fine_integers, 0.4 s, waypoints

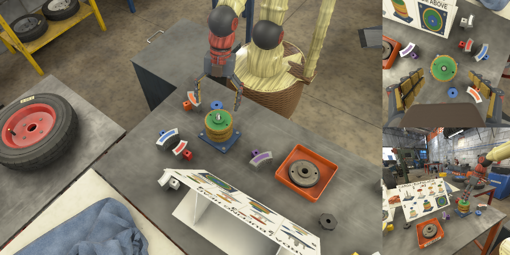R 476 63 178, 28 8 -96, 40 -92 4, 118. Camera 961 457 935, -38 -44 -81, -62 77 -12
47608,6298,17804,-30209,-6418,-4612,11837

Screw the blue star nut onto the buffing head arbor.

44438,3640,18782,-29308,-10599,-3412,7839
